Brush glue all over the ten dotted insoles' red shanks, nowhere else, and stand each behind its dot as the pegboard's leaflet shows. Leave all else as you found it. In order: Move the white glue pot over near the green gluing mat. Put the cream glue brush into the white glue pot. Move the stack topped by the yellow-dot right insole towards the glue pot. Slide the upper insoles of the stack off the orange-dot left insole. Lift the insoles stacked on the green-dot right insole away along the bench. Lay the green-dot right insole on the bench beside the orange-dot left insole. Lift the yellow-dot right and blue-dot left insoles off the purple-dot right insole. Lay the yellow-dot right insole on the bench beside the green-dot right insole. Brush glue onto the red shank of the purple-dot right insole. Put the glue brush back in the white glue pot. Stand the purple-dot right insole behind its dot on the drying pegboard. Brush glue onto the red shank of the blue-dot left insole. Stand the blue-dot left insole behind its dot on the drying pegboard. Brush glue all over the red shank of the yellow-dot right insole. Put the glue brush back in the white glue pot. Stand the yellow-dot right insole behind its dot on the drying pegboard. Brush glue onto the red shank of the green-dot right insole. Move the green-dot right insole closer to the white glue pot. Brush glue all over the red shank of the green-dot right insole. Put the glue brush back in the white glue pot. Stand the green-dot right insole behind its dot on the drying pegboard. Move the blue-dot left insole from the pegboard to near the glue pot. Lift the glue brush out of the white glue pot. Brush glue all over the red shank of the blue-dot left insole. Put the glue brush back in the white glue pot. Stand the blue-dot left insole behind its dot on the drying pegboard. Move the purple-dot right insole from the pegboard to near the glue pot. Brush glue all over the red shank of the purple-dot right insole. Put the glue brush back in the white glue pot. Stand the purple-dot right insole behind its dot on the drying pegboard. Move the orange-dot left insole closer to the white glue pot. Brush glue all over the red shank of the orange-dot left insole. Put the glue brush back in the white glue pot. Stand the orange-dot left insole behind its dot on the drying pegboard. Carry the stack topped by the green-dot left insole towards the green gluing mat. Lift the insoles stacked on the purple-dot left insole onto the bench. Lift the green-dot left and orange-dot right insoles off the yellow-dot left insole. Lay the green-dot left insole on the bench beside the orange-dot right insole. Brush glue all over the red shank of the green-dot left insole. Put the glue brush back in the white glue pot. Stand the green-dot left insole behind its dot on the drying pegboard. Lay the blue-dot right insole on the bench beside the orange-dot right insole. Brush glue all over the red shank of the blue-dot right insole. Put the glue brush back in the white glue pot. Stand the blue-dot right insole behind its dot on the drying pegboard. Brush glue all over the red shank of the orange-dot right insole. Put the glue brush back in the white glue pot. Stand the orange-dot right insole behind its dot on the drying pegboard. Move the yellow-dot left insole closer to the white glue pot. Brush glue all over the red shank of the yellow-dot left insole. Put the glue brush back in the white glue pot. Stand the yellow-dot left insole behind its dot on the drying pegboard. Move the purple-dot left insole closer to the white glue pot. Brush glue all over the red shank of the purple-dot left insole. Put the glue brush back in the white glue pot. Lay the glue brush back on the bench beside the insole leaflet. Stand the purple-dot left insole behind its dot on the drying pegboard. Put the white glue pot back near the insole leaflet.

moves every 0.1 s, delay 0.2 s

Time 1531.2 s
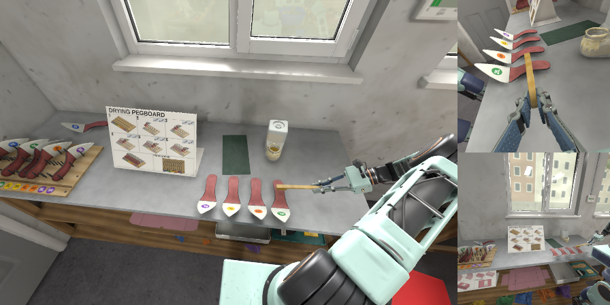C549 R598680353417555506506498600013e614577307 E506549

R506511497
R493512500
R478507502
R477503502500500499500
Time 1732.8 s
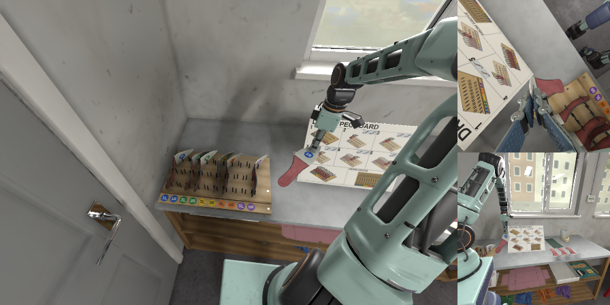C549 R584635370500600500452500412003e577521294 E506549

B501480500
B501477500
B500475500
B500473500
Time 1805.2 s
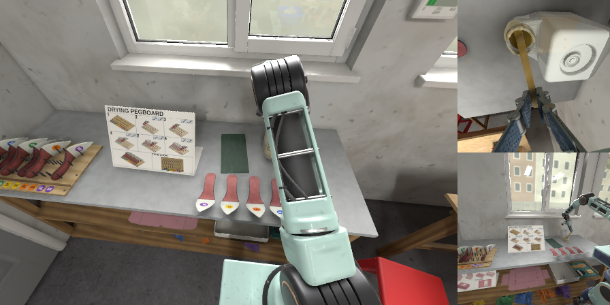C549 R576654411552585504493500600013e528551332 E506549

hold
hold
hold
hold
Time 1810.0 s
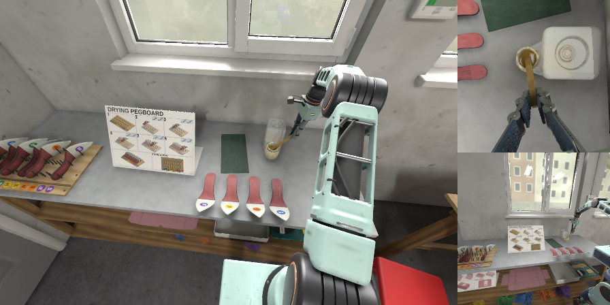C549 R580658412485599499493500600013e567558333 E506549

R489487500501500490500
R489486500500500489500
R489485500500500489500
R490483499500500489500
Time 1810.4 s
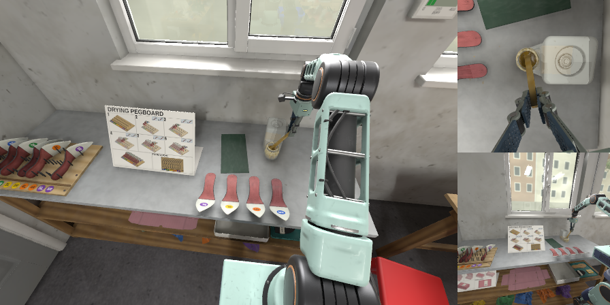C549 R576652412500600500493500600013e559551332 E506549

R492480499500500490500
R494477500500500491500
R495475500500500492500
R496481500500500494500
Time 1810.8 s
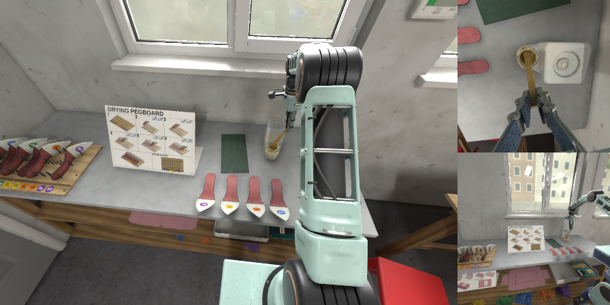C549 R572646411515599501493500600013e548545329 E506549

R498489500500500496500
R499495500500500498500
R499497500
R499497500500500499500
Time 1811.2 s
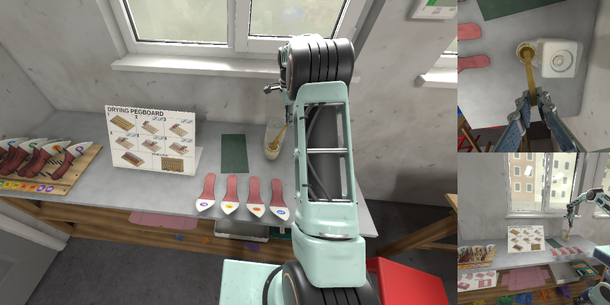C549 R570637411524597501493500600013e542542327 E506549

R499498500
R499498500
R499498500
R499498500500500499500
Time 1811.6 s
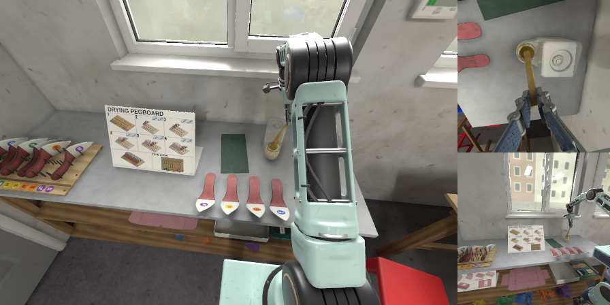C549 R570636411526597501493500600013e541541327 E506549

R499498500
R499497500
hold
R499498500500500499500
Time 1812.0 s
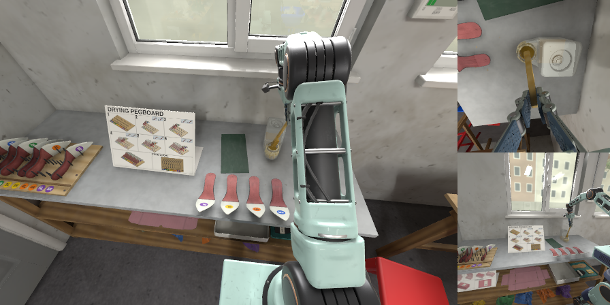C549 R569635411526596501493500600013e541541327 E506549

R499498500
R499497500
R499498500
R498498500500500499500
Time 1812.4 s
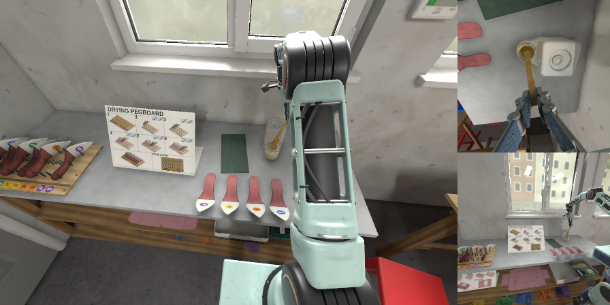C549 R569634411527596501493501600013e540541327 E506549

R498498500
R499498500
R500498500
R499497500500500499500
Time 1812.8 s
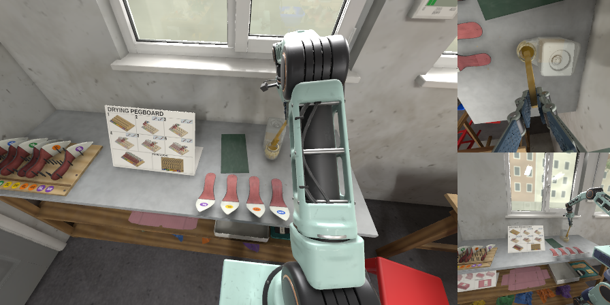C549 R568633411528596501493500600013e539540326 E506549

hold
R499498499
R499498499
R499498500500500499500
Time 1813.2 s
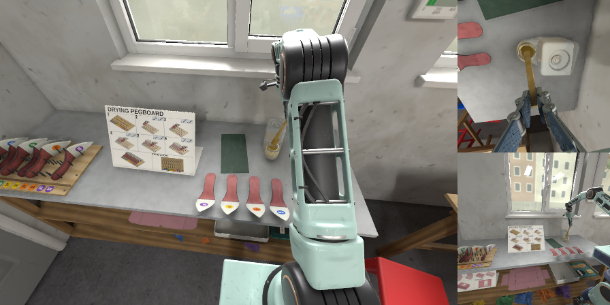C549 R568632411529596502493500600013e539540326 E506549

R499498500
R499498500
R499498500
R499498500500500499500
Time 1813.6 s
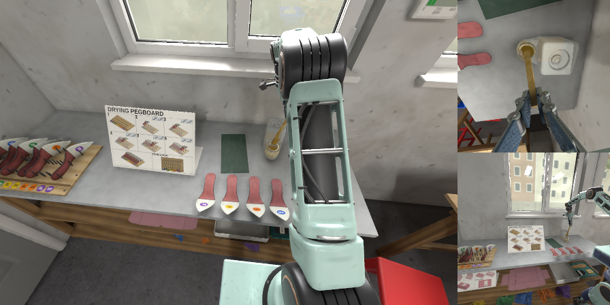C549 R568631411530595502493501600013e538540326 E506549

R499497500
R499497500
R499497500
R499496500500500499500
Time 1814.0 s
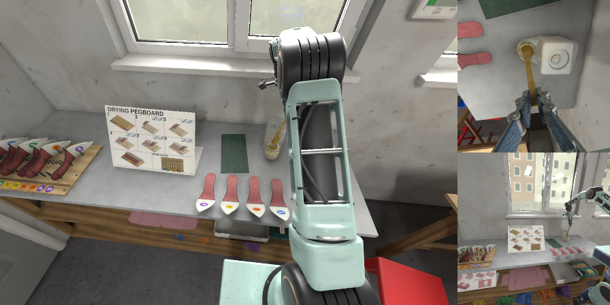C549 R567630411531595501493501600013e538539326 E506549

R500495499501500500500
R504496491501501506500
R509499481501501512500
R513507474501501516500
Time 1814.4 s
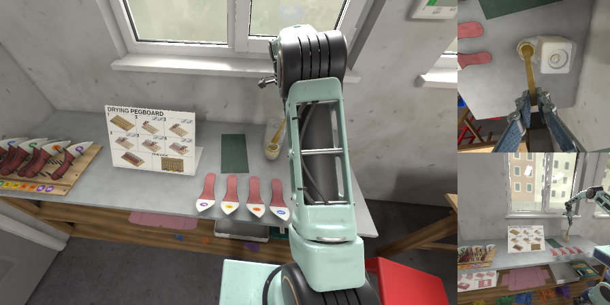C549 R567629410530595502493500600013e537539325 E506549

R513514472501501518500
R513518472501501519500
R514520471500502520500e540493486
R514521471500502519500
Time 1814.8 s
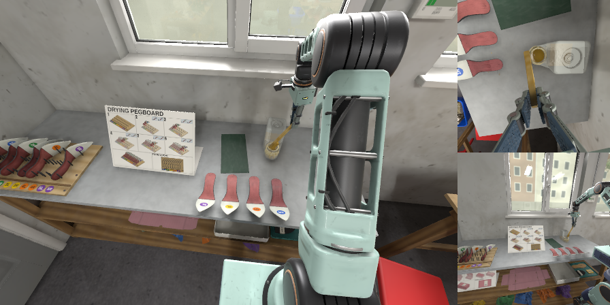C549 R573632399507600503495497600013e548531318 E506549

R514522471500501519500
R514524471501501519500
R514525471500502519500
R514526471500502519500
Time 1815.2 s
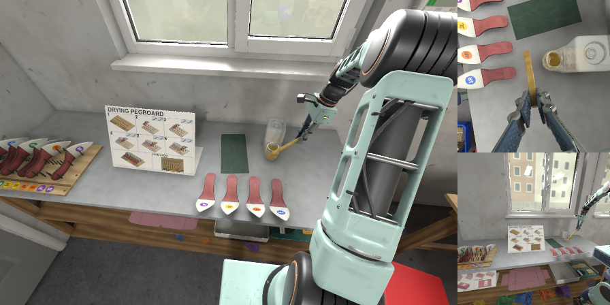C549 R579642387478597504499496600013e565529313 E506549

R514528471500501519500
R514529472500501519500
R514531471500501519500
R515532471500501518500
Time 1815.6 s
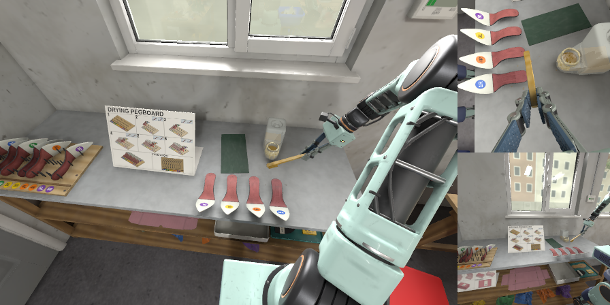C549 R584652376455589505502496600013e583536311 E506549

R514533471500501518500
R514535471499501519500
R513535472499501518500
R510529478499501513500
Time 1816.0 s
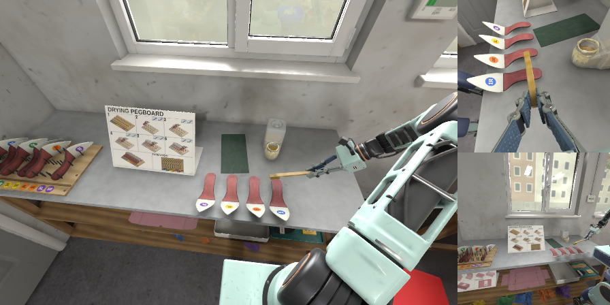C549 R591668362429570505505498600013e602553309 E506549

R507520485500500508500
R503510493500500504500
hold
R500500500
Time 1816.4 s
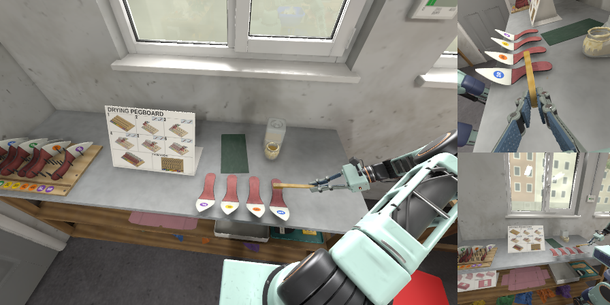C549 R596679353417555505506500600013e614573306 E506549

hold
R501500500
R503503499502500499500
R506505499504499499500
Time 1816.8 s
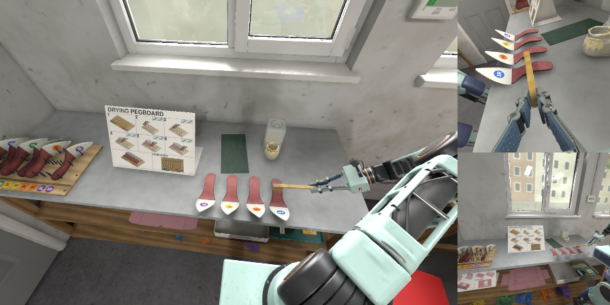C549 R596679353417555505506500600013e614575306 E506549

R508506498505500499500
R507507499505500498500
R504509499
R499511500
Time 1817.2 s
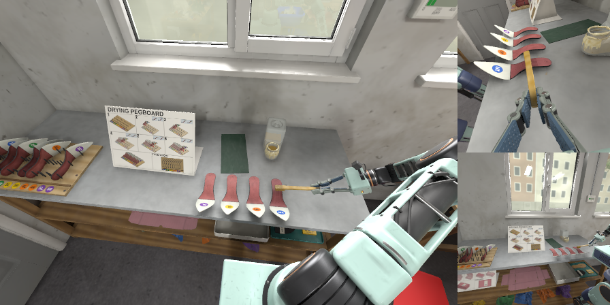C549 R598681353418556508506494600013e615576305 E506549

R485509501
R473504502
R481501502
R498501501500500499500
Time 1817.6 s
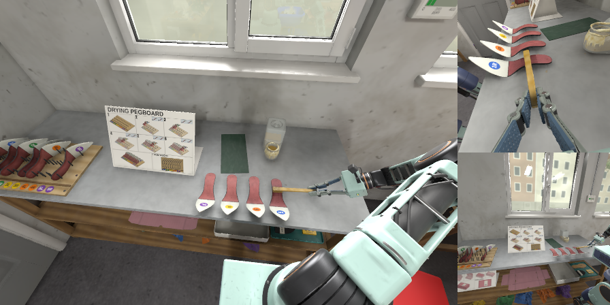C549 R594685353418556509506493600013e616577305 E506549

R516501499
R528501498
R533500497
R530500497500500499500
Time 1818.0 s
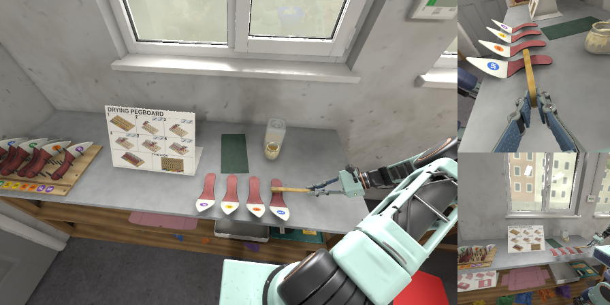C549 R596685353419557509506492600013e615576305 E506549

R505498499
R477497502
R464498504
R466501503
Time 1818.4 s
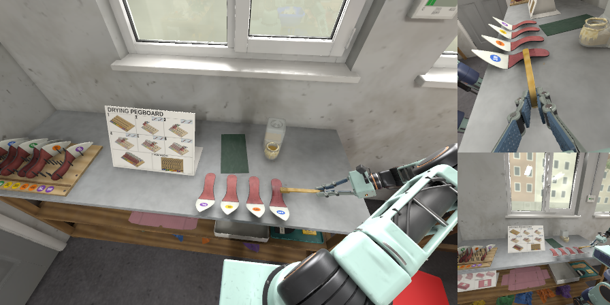C549 R602685352419558509506492600013e617581304 E506549

R481502501
R498502500500500500500
R516501499
R528500498
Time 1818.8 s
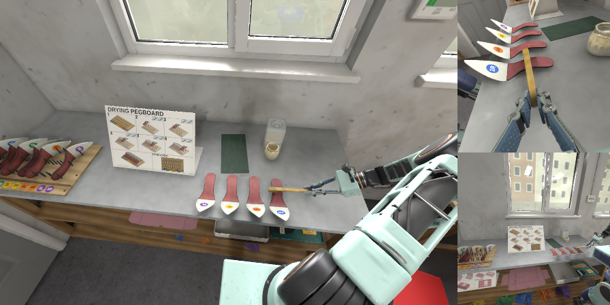C549 R591685353419558509505492600013e614574306 E506549

R534499497500500499500
R529500497
R505498499
R478497502e498486499
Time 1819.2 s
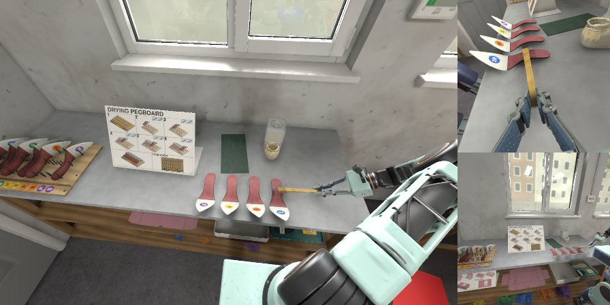C549 R603685352420559509505492600013e616578305 E506549

R465498504
R467501502
R481502501
R497501500500500500500
